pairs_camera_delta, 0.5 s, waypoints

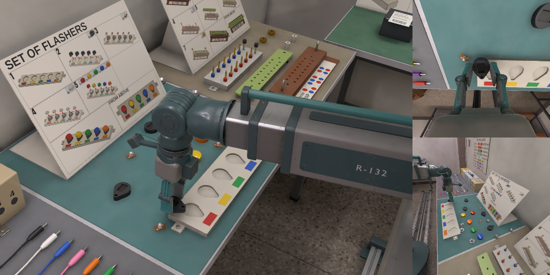R -71 131 965, -7 77 63, 44 -54 71, 37. Camera 771, 6 -77 -63

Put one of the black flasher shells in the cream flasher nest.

position x=+41 y=+3 z=+13 rotation rx=-0.1 ry=+3.6 rz=+2.4 grip=-10
